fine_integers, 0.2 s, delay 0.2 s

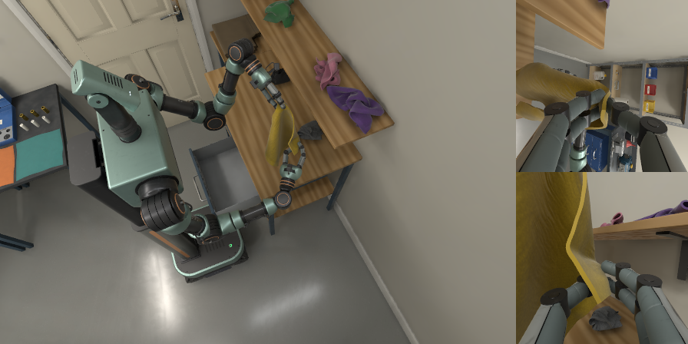R 593 -47 1083, 60 78 19, 78 -62 8, 0, tips 0 -7 147, 12 7 148, -12 6 147. L 549 23 1290, 32 -78 -54, 3 -56 83, 0, tips 0 9 146, 12 -4 147, -12 -4 147. Base. Camera 277 -608 2148, 10 43 -90, 93 -35 -6
59262,-4746,108280,-14707,-8040,-18665,0,0,-671,14675,1151,711,14796,-1151,618,14746,54882,2345,128988,21429,2255,3373,0,0,885,14604,1151,-398,14714,-1152,-383,14685,0,0,0

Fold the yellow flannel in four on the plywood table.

59486,-6189,108911,-15638,-9753,-17413,0,0,1915,13208,1152,-1472,13712,-1152,-1312,13788,55726,4254,126983,21802,-959,4603,0,0,-1496,13262,1151,1431,13737,-1152,1455,13770,4,-17,1
